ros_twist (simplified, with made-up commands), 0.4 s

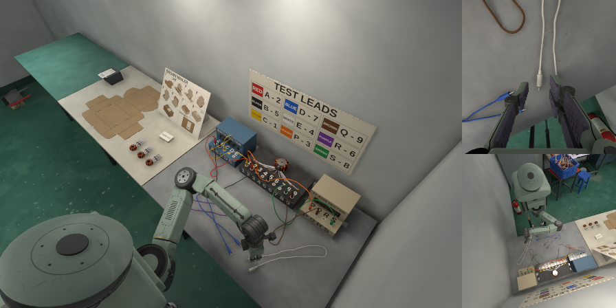R 542 -193 71, 0 0 -100, -54 -84 0, 36. Base. Camera 262 -396 1122, 44 46 -77, 69 -73 -4

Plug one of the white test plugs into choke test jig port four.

twist: {linear: {x: 0.021, y: -0.018, z: -0.096}, angular: {x: 0.00, y: 0.00, z: -0.11}}
gripper: {position: 0.022}
cmd_vel: {linear: {x: 0.000, y: 0.000}, angular: {z: 0.000}}
